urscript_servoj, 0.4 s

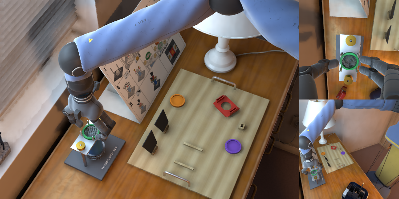R joints 89 29 -114 70 -67 7 -44, 918 -270 916, -1 1 -100, -100 7 1, 54, tips 0 -39 164, 15 37 165, -15 38 166. Torso joints 858. Base. Camera 406 408 2222, 24 -53 -81, -92 -39 -1
servoj([1.5552, 0.5097, -1.9866, 1.2189, -1.1656, 0.1304, -0.7595])
rq_move(164)
set_thumb([0.000, -0.039, 0.164])
set_index([0.015, 0.037, 0.165])
set_middle([-0.015, 0.038, 0.166])
set_torso([0.858])
set_base([0.000, 0.000, 0.0000])

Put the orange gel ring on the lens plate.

servoj([1.5930, 0.5436, -1.9730, 1.2677, -1.2038, 0.1331, -0.7404])
set_thumb([0.000, -0.039, 0.163])
set_index([0.015, 0.038, 0.165])
set_base([0.000, 0.000, -0.0001])
